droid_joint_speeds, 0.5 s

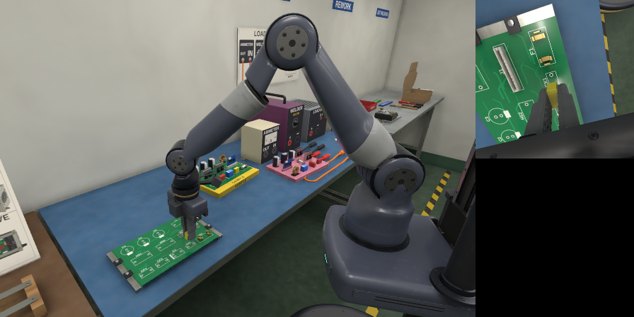R joints -9 48 85 0 47 130, 532 76 60, 0 0 -100, -85 52 0, 11. Torso joints 493. Base. Camera 285 620 540, 19 -89 -41, -98 -21 1

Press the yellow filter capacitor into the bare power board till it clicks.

[0.00, 0.10, 0.01, 0.00, -0.11, 0.02, 1.00, 0.000, 0.000, 0.000, 0.000]
